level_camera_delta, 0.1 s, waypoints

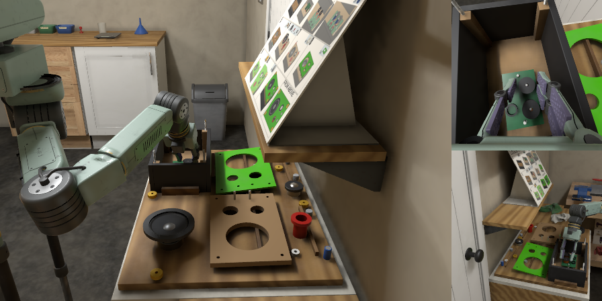R -115 515 1018, 8 84 54, 99 0 -14, 39. Base. Camera 590, 0 44 90, 100 0 0

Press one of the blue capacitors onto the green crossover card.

R503474501500500500500 B500500500
